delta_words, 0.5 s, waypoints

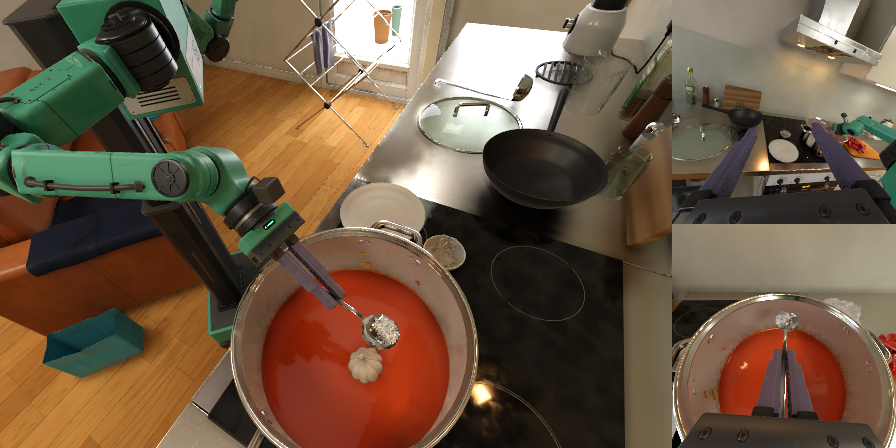R -33 390 198, 65 56 -51, -62 1 -78, 7. L -166 148 878, 70 13 -71, -63 -37 -69, 80. Camera 575, -5 77 64, 100 7 0

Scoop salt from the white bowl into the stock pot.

R near 1 tipnear 19 ccw 16 tipleft 15 close 7 L right 0 tipaway 0
